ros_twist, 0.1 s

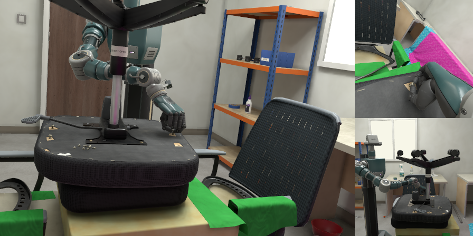R 377 410 821, 2 9 -100, 17 98 9, 0, tips 18 33 106, 19 53 108, 7 43 68, -10 41 61, -22 40 55. Camera 1526 889 1144, -91 -37 -21, -40 91 11

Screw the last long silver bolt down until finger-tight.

twist: {linear: {x: 0.000, y: 0.000, z: 0.000}, angular: {x: 0.00, y: 0.00, z: 0.00}}
gripper: {position: 0.000}
thumb: {thumb_x: 0.000, thumb_y: 0.000, thumb_z: 0.000}
index: {index_x: -0.002, index_y: 0.024, index_z: 0.003}
middle: {middle_x: 0.000, middle_y: 0.000, middle_z: 0.011}
ring: {ring_x: 0.000, ring_y: 0.000, ring_z: 0.000}
little: {little_x: -0.002, little_y: 0.000, little_z: 0.011}
